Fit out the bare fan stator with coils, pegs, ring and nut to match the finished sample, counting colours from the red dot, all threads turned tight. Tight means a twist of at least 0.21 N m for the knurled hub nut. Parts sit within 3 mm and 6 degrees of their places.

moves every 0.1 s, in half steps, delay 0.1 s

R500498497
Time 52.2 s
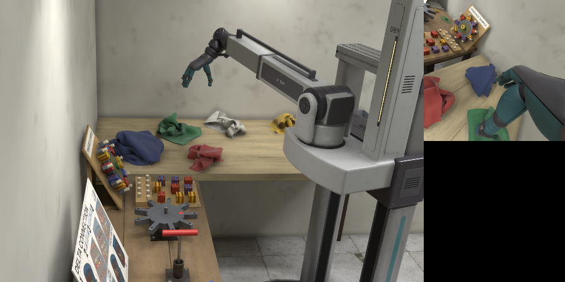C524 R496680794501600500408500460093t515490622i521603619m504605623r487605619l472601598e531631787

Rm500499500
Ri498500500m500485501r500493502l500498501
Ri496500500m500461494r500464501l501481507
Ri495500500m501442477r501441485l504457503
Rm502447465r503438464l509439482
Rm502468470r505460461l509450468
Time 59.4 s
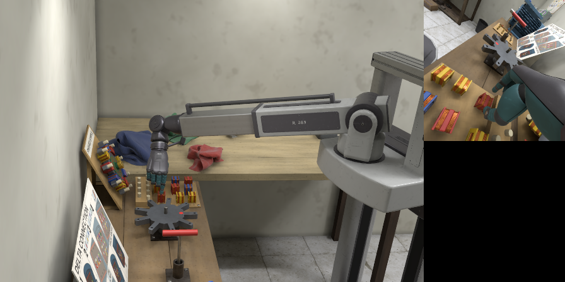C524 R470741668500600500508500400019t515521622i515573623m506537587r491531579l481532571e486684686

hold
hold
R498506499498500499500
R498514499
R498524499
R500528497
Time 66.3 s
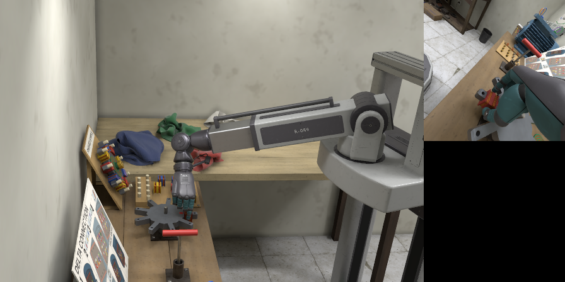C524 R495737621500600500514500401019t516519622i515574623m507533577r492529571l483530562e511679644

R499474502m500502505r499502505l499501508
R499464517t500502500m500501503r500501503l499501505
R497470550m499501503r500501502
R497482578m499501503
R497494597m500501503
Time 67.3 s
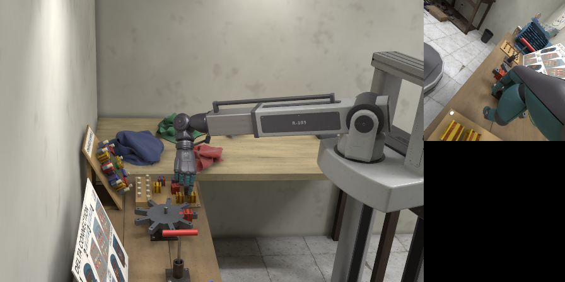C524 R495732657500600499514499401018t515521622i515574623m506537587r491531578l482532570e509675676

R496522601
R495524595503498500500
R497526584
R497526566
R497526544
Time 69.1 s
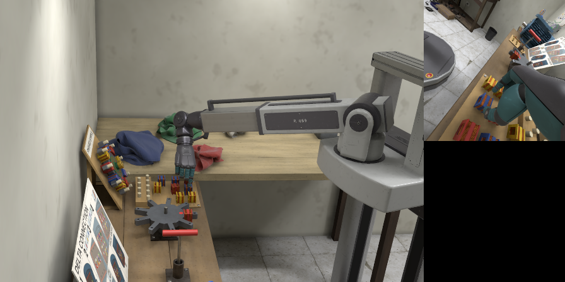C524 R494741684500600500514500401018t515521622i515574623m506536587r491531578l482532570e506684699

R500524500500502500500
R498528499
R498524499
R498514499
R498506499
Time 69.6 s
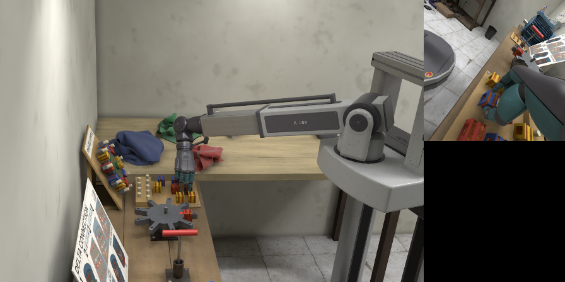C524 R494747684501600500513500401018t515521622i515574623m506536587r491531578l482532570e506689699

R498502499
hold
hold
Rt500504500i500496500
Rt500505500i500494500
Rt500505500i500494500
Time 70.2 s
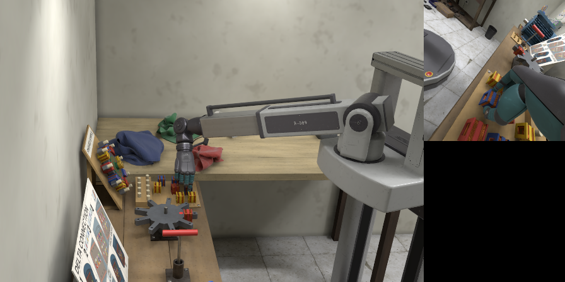C524 R494747684501600500513500401014t515524622i515571623m506536587r491531578l482532570e506689699

Rt500505500i500494500
Rt500502499i500496499
Rt500507498i501492499m500499498r500499498l500500499
Rt501512496i502488498m500498496r500499496l501499497
Rt501514496i502488498m500498496l502499496
Rt501514496i501487497m500498496r500499496l502500496
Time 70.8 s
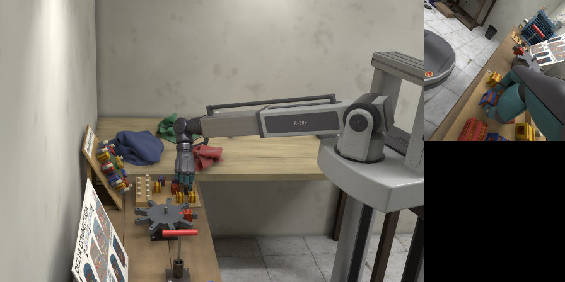C524 R494747684501600500513500401010t515526622i516567623m506535584r492531576l482531568e506689699

Rm500498496r500499496l502500496
R498492499m500498496r500499496l501499496
R498482499m500499496r500499496l501499496
R500466494500494500500i502487498m500499496r500499496l501499496
R501452490500486500500m500499496r500499496
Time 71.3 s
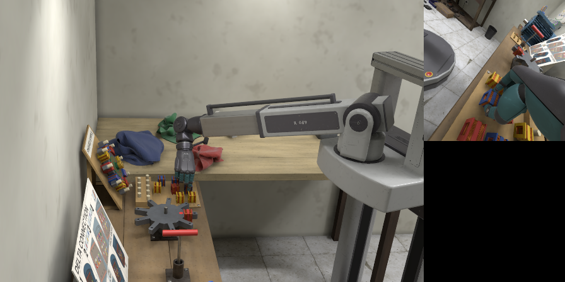C524 R494745684501600500514500401009t515526622i515567623m507533579r492529571l484530562e506686699

R502446476500476500500m500499496r500499496l500500498
R507448454501470498500m500499496r500499496l500501498
R510456435501466498500
R512472424498466499500m500500497r500500496l500501499
R512486418498466499500
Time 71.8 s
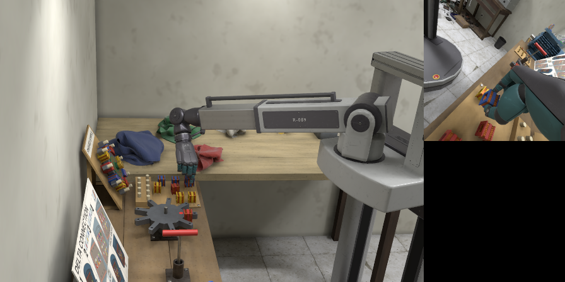C524 R496733673500600501537500407008t515525622i515566623m507532573r492528567l483530558e503676685

R511496415500466500500
R510504414500466500500m500501498r500501498l501500500
R510510417498466499500
R509514424498468499500
R506518434498472499500
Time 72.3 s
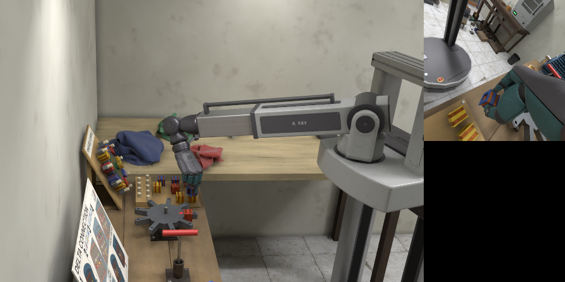C524 R499733652501600500564500423009t515525622i515566623m507533571r492529565l483531557e500677662

R501518449500480500500
R496514465500488500500
R494510479500494500500
hold
hold
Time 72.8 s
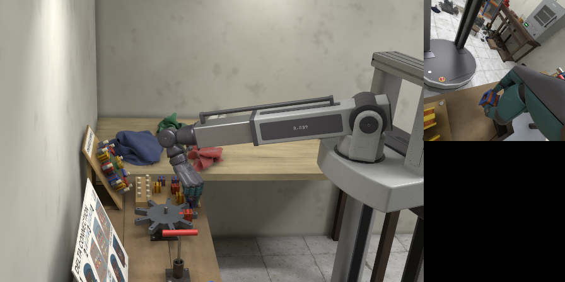C524 R499737642501600501574500433009t515525622i516566623m507533570r492529565l483531557e498680653

hold
hold
hold
R499500502
hold
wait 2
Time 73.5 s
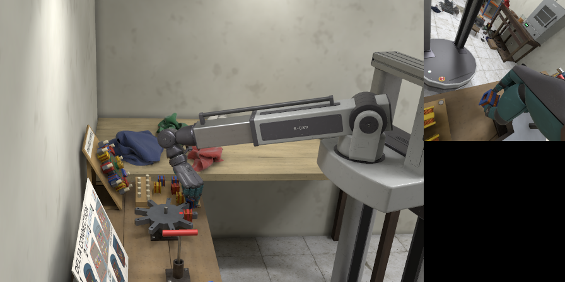C524 R499737642501600500574500433009t515525622i516566623m507533570r492529565l483531557e498680653

R498498499
R498498496
R492500491
R488500487
R483500480
R478500473t502514497m500500499r499500498
R474500472
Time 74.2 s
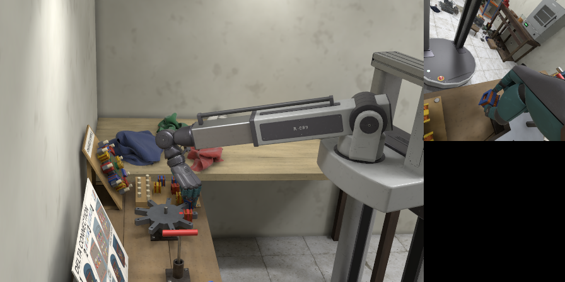C524 R496737639501600501574500433009t515525622i516566623m507533570r492529565l483531557e495680650

R475498474497500500500
R480498478
R483498483
R488498487
R492500491
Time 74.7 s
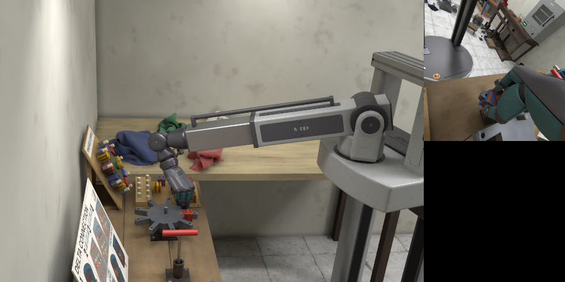C524 R491737633501600500574499433009t516525623i516566623m507533570r492529564l483531556e490680646

R495500496
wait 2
Rt501507498i501494499r500500499l500500501
Rt501500500i501500500r500501500l499500500
Rt500499500i500501500r499500500l501500500
Rr499500500l501500500
Rt499499500i499501500r500499500l501500500
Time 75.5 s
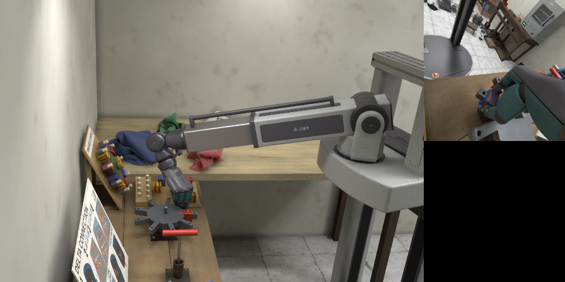C524 R490737632501600499574499433011t516524623i516568623m507533570r492529565l483531556e490680645

Rt500499500
R500500500t500495500i500505500m500500501l500500501
Ri500507500m500502505r500500503l500501505
Rt500498499i500505500m500501510r500502509l500499507
Rt499501499m500502512l500501507
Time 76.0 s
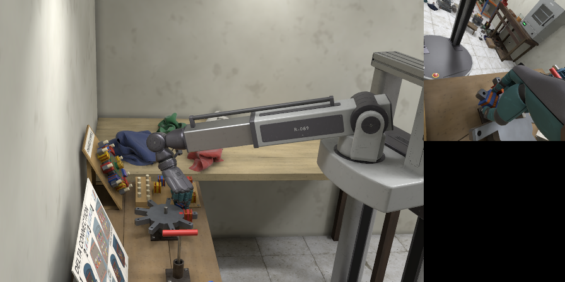C524 R490737633501600499574499433019t516519623i515573623m507534573r492528567l483531559e490680645

R500494500m500501507r500501505
R499478502500502500500m500502504r499502505l500502507
R501464508500508500500t500501500m500501503l499501506
R505468531501518498500r500501503l500500504
R510478553501528498500m499501503l500501502
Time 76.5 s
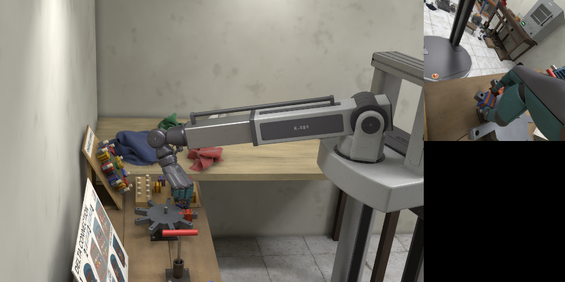C524 R490732634501600500571499430018t515521622i515574623m507535583r491531577l482532568e492675649

R513492568500534500500m499501503l500501502
R515504575500536500500
R515512578500536500500
R514516577502536501500l500500501
R515520575503538500500
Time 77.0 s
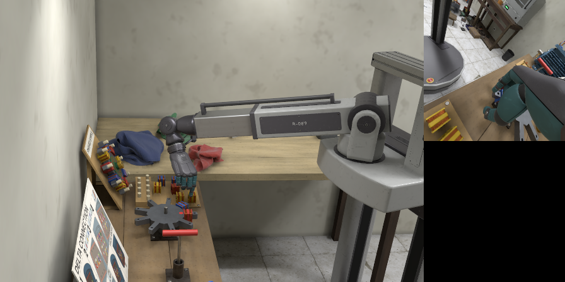C524 R494731652501600499546499411019t515521622i515574623m506536587r492531578l482533570e502676670

R513526571501536498500
R512530563500532500500
R510530550502528501500
R505526531502520501500
R501522514501514498500
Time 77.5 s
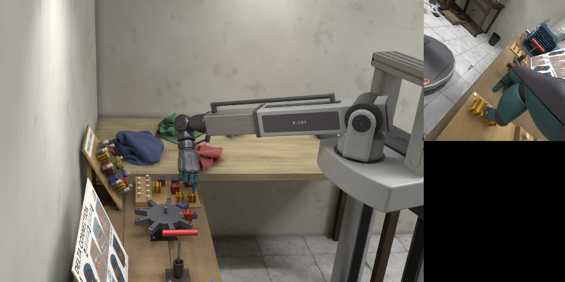C524 R498738669500600500518500402019t515521622i515574623m506536587r492531578l482532570e510682685

R500514506
hold
hold
hold
hold
R497506497502500501500
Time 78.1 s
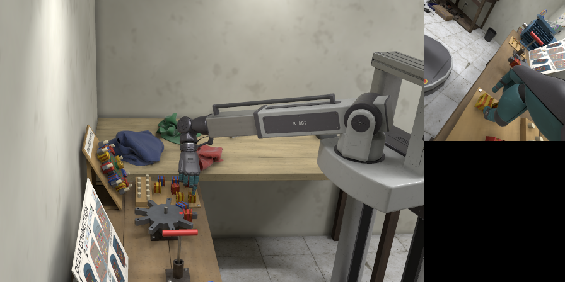C524 R498741670501600500514500401019t515521622i515574623m506536587r492531578l482532570e511683686

R497514497
R497522497
R498528499
R498526499
R498516499
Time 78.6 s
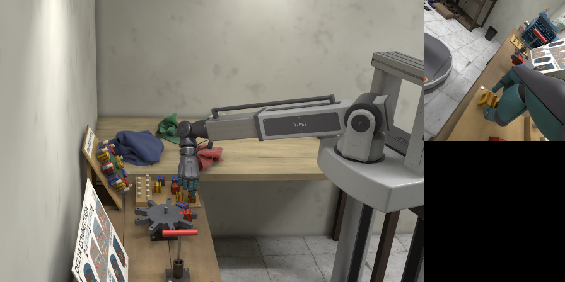C524 R498746670501600500514500401019t515521622i515574623m506536587r492531578l482532570e511688686

R498506499
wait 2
Rt500501500i500498500
Rt500505500i500495500
Ri500495500
Ri500494500
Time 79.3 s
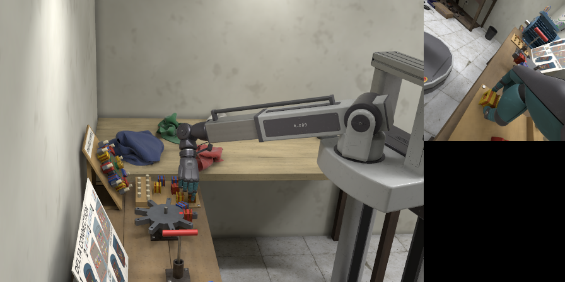C524 R498747670500600501514500401015t515524622i515571623m506536587r492531578l482532570e511688686

Rt500504500i500493499
Rt500502500i500496500
Rt501507498i501492499m500499498r500500498l501500499
Rt501512496i502489498m501498496r500499496l501499496
Rt501513496i502487498l502499496
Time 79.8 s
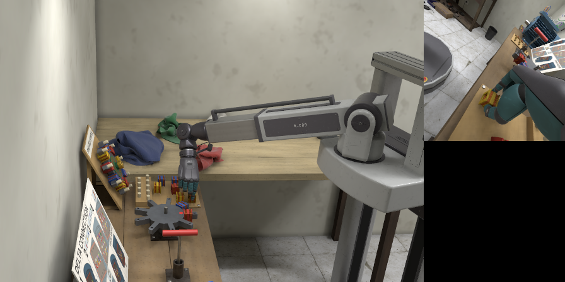C524 R498747670500600501514501401011t515526622i516567623m506536585r492531577l482532569e511688686

Rt501514496i502486497m501498496r500499496l502499496
R498498499m500498496r500499496l502500496
R498488499m500498496r500499496l501499496
R498476499500504500500t501513497m500499496r500499496l501499496
R498474499500512500500m500499496r500499496l500499496
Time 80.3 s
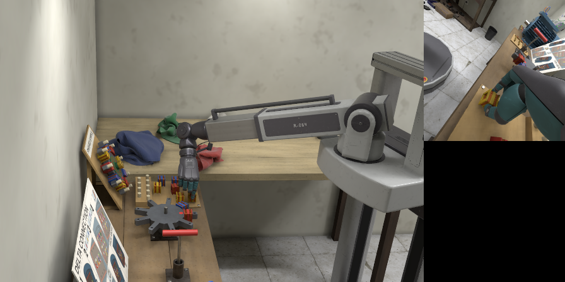C524 R498745670500600500513500401009t515526622i516567623m507533579r492529571l484531562e511686686

R498476499500522500500m500499496r500499496
R497476497500530500500m500499496r500499496l500500497
R495474496500536500500m500499496r500499496
R494472495500538500500
R492472494500538500500m500500497r500500497l500501499
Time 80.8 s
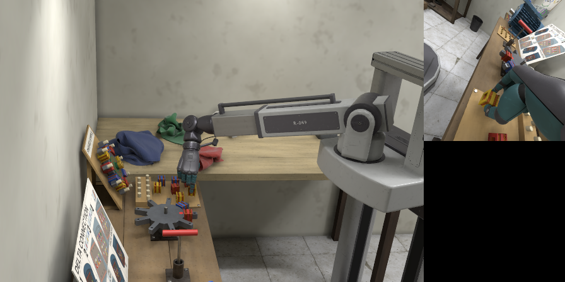C524 R497738669501600501486501401008t515526622i516567623m507532573r492528566l483530558e518680686

R491474492500538500500
R488478490500538500500
R485480487499536502500i501487498m500501498r500501498
R482482487500536500500
R480484486500538500500
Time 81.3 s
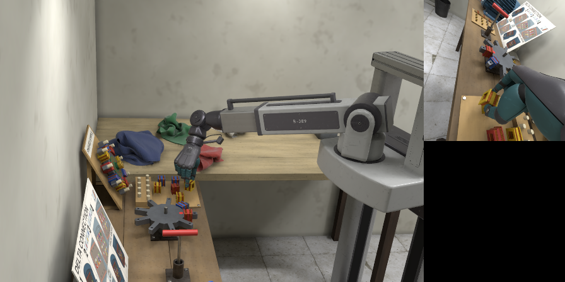C524 R494732667501600500454501411009t515526622i515567623m507532570r492529564l483531557e524675682

R479486482502538501500
R477490481502538501500
R477494481500536500500
R477498481500536500500
R477500481500538500500
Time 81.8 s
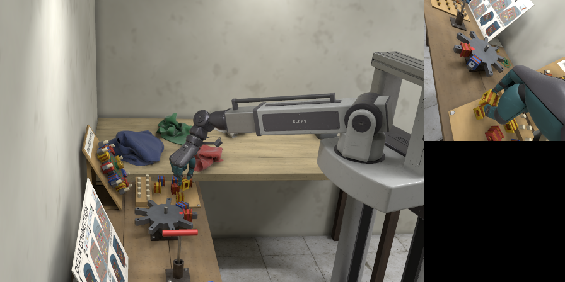C524 R488730663502600500427501432009t515525622i515566623m507533570r492529564l483531557e527673674

R477502481502538501500
R479504482502538501500
R478506479500536503500
R480508480499536502500
R481510479500538500500
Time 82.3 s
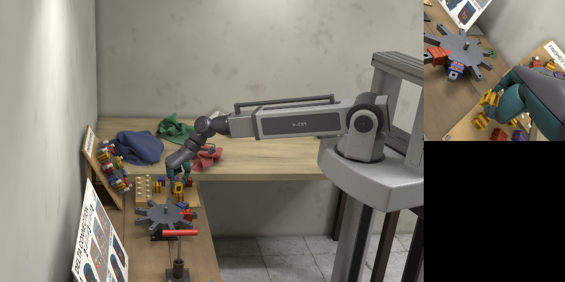C524 R483732658501600500408501461009t515525622i515566623m507533570r492529564l483531557e528674664

R481510479500538500500
R484512479500538500500
R486514480501536498500
R488512480502532501500
R491510482502528501500
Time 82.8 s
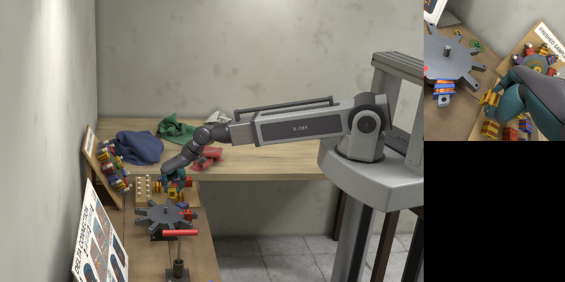C524 R479735653502600500400502493009t515525622i515566623m507533570r492529564l483531557e528676653

R494510485500520500500
R496510489500512500500
R498506493
hold
R498500499
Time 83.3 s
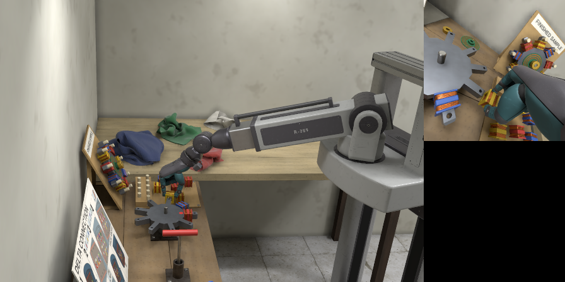C524 R478737651501600500400501503009t515525622i515566623m507533570r492529564l483531557e528678648

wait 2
R498500496
R498502493498502499500
R498502487
R497500482
R498500475
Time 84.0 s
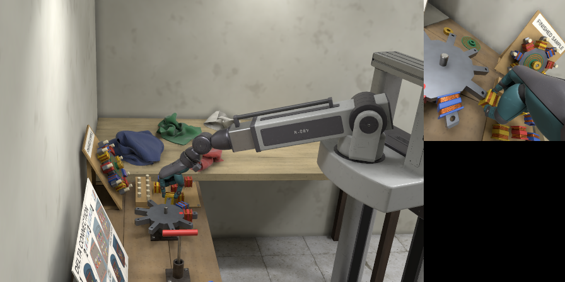C524 R478737648502600500400502504009t515525622i515566623m507533570r492529564l483531557e528678646

R497500466
R497500463
R498500465
R497500469
R497500476
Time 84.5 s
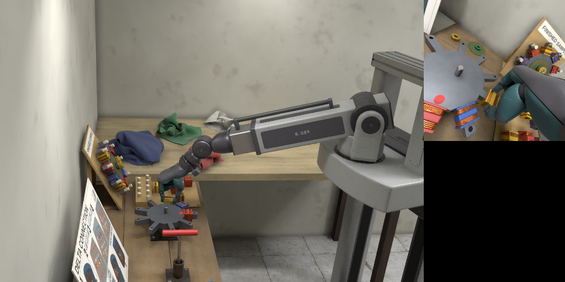C524 R478737640502600500400502504009t515525622i515566623m507533570r492529564l483531557e528678640

R497500482t502515495i501489498r499500498
R499500489
R500500494
hold
hold
R498500499t501507498i501494499r500500499
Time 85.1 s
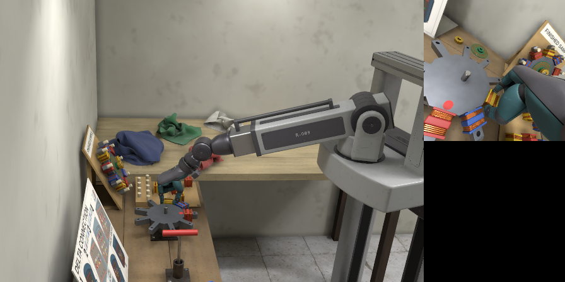C524 R478737638502600500400502504009t514525622i515566623m507533570r492529564l483531556e528678638

Rt501500500i500501500r501500500
Rt500499500r500501500
Rr499500500
Rt500499500i500501500r499500500
Rt500499500
Rt501495500i500505500m500500501l500500501
Rt501496500i500506500m500502505r500501504l499501504
Rt501498500i500505500m500501510r500501506l500500506
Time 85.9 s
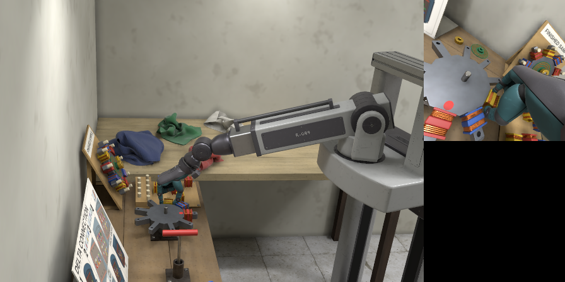C524 R478737637502600500400502504015t515521622i515570623m507533571r492529565l482531557e527678637

R499498502i500502500m499502512l500500510
R499484502t500501500r500500506l500500506
R499470507500504500500t500502500m499502505r500500505
R503474524500516500500m500501503r500500504l501500504
R509486542501526498500t500501500m500501503r500501503l501501504
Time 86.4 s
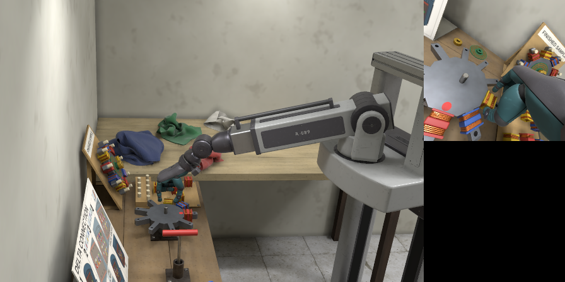C524 R478733639502600500400502506019t515521622i515574623m506535583r492530574l482531566e528674638

R512496554501532498500r499502503l500501504
R513500558500536500500m500501502
R514502561502536501500l500501502
R514502561503536500500
R514502561501538498500
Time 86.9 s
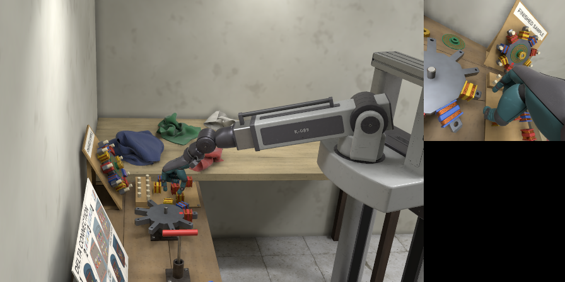C524 R481732653501600500407501536018t515522622i515574623m506536586r491532578l482532570e531674644

R514504561500538500500
R512506560502538501500
R514506561503536500500
R514506561501536498500
R514508561501538498500
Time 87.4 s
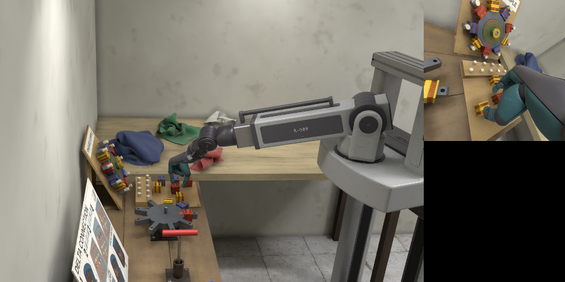C524 R486733670501600499424501565018t515522622i515574623m506536586r491532578l482532570e531675650

R512508560503538500500
R512510560503538500500
R512510560501536498500
R514512561501536498500
R513512558501536498500
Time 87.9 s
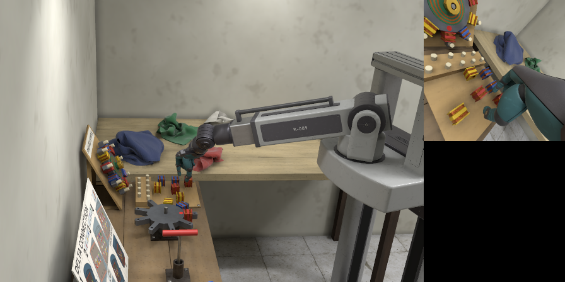C524 R489735686501600500449501586018t515522622i515574623m506536586r491532578l482532570e528677658

R512514557501536498500
R510516550503534500500
R508518543503530500500
R507518529501522498500
R503516515500514500500
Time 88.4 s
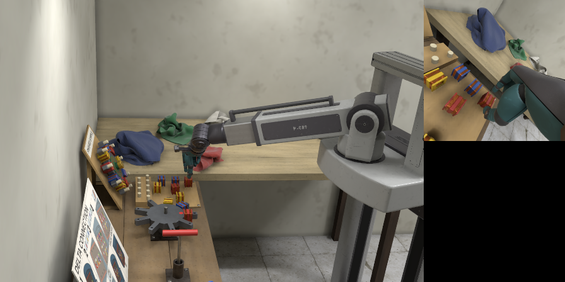C524 R493739699501600500477500597018t515522622i515574623m506536586r491532578l482532570e524681665

R500510506500508500500
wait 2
R498500499
hold
R500508500500502500500
R500516500502504501500
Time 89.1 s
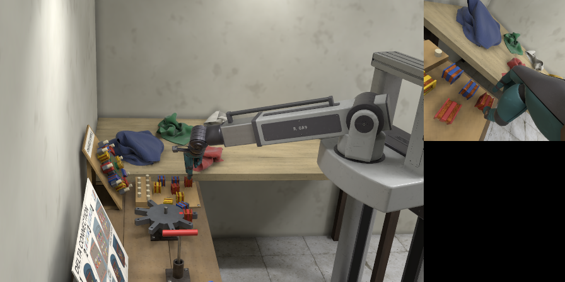C524 R493741701501600500482500598018t515522622i515574623m506536586r491532578l482532570e523683666

R500524500
R498528499501502498500
R498524499
R498516499
hold
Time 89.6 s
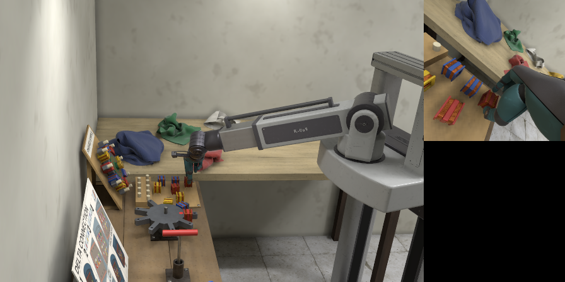C524 R493747701501600501484499599018t515522622i515574623m506536586r491532578l482532570e522688665

R498502499
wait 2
Rt500504500i500498500
Rt500505500i500496500
Rt500505500
Rt500505500i500496500
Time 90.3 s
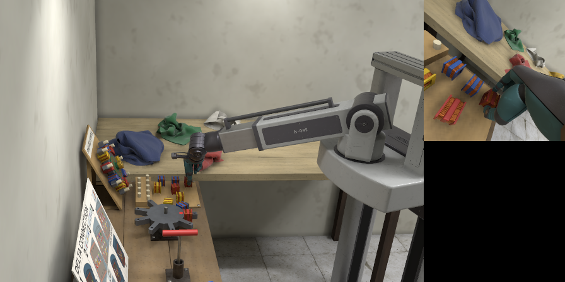C524 R493747701501600501484499599014t515525622i515571623m506536586r491532578l482532570e522688665

Rt500504500i500496500
Rt500501500i500499500
Rt500505498i500494499m500499499r500499498l501500499
Rt500510496i501490498m500498496r500499496l501499496
Rt501512496i502488498
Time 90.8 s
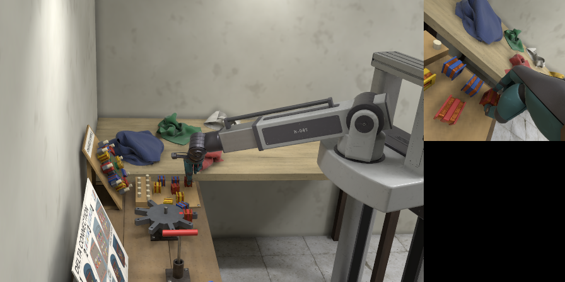C524 R493747701501600501484499599011t515527622i515569623m506536586r491531578l482532570e522688665

Rm500498496r500499496l502499496
Rt501512497i502488498m500498496r500499496l502500496
Ri501488498m500498496r500499496
R498492499m500499496r500499496l501499496
R498480499m500499496r500499496l500499496
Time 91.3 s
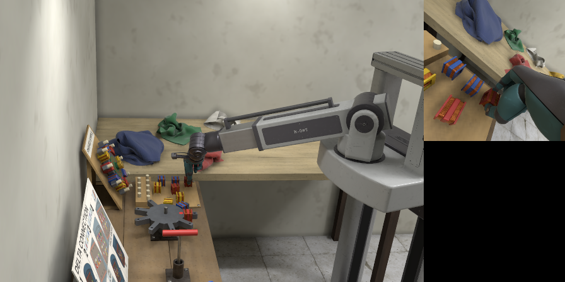C524 R493747701501600501484499599008t515528622i516569623m506533580r491530573l484531563e522688665

R495464493500506500500m500499496r500499496
R490452487500518500500m500499496r500499496l500500497
R480448470500528500500m500499496r500499496
R466452450500534500500
R456462434500536500500m500500497r500500496l500500499
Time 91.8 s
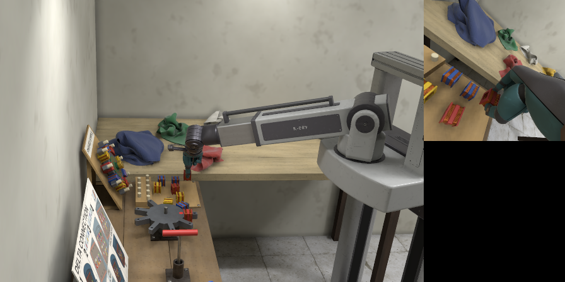C524 R491737697501600501499499600007t515528622i515569623m507532574r492528567l483531558e515678660

R450474429500538500500
R448484425498538499500
R447492424498538499500m500501498r500500497
R450498423498538499500
R450502423498538499500
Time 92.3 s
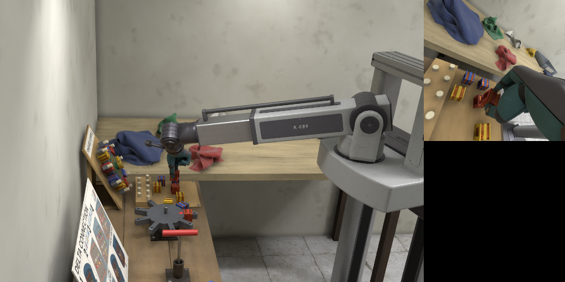C524 R478731678501600501533499595008t515528622i515569623m507532571r492528565l483531556e493675645

R450504423498538499500
R448506422500538500500
R451510422500538500500
R452512423498538499500
R456514429498536499500
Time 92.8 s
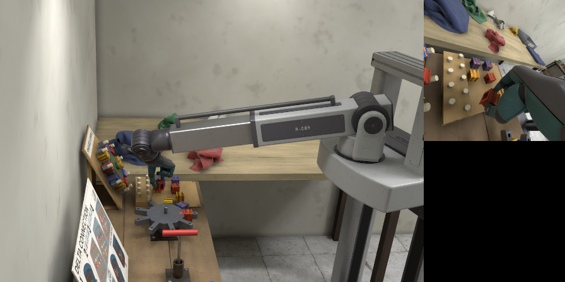C524 R465733658501600501563498578008t515528622i515569623m507533570r492528564l483531556e472678631

R459514437498532499500
R473514451498524499500
R487514466498516499500
R498512480
R501506493
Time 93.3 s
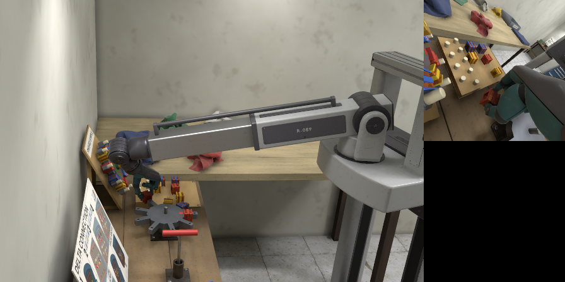C524 R458736645502600501579498562008t515528622i515569623m507533570r492528564l483531556e461681624

hold
hold
R498500499497502500500
R498500496496504499500
R502500491
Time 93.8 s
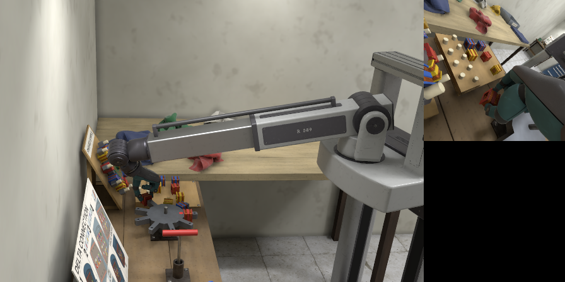C524 R458737644502600499579499561008t515528622i515569623m507533570r492528564l483531556e461681625

R507500485
R515500479
R519500474
R522500471
R522498471
